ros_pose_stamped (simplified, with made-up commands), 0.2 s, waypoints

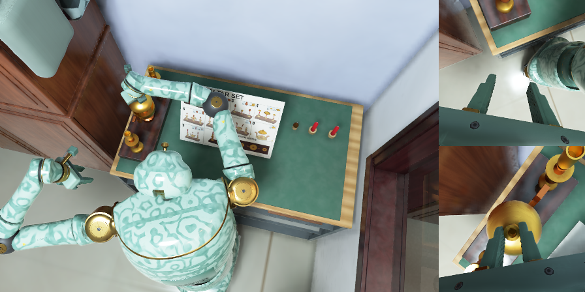R 621 65 239, 31 14 -94, 39 -92 0, 22. L 331 298 268, 14 -26 -95, -88 -48 0, 47. Base. Camera -107 -131 1444, 34 -6 -94, -23 -97 -2
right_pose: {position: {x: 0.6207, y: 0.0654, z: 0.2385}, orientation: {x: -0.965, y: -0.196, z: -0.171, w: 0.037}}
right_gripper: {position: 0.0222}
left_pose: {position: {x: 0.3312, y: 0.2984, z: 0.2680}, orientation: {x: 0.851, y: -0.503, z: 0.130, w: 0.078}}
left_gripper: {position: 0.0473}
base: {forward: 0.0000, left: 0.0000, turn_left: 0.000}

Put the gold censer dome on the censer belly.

right_pose: {position: {x: 0.6206, y: 0.0659, z: 0.2225}, orientation: {x: -0.965, y: -0.196, z: -0.171, w: 0.037}}
right_gripper: {position: 0.0000}
left_pose: {position: {x: 0.3311, y: 0.2982, z: 0.2681}, orientation: {x: 0.851, y: -0.503, z: 0.130, w: 0.078}}
base: {forward: -0.0001, left: 0.0000, turn_left: 0.000}
